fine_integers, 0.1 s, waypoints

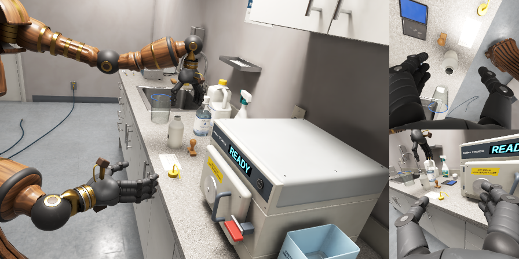R 748 112 184, 24 97 -2, 97 -24 0, 104, tips 0 -61 145, 23 60 146, 0 60 147, -23 59 147. L 648 579 258, 0 0 -100, -55 -84 0, 100, tips 0 60 145, 23 -58 146, 0 -58 147, -23 -58 147. Camera 1107 -412 626, -34 85 -41, 89 43 14
74798,11233,18386,-14013,-10979,-13772,10364,0,-6129,14488,2303,5990,14646,0,6005,14698,-2303,5937,14671,64838,57915,25813,-30101,8938,-70,9988,0,5960,14496,2303,-5758,14645,0,-5798,14687,-2303,-5795,14668

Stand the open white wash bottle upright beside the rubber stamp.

74890,11030,18361,-14046,-11038,-13759,10405,0,-6216,14531,2303,5975,14598,0,5962,14646,-2303,5919,14630,64990,57783,25750,-30099,8924,-74,10032,0,5946,14502,2303,-5839,14629,0,-5860,14677,-2303,-5831,14662
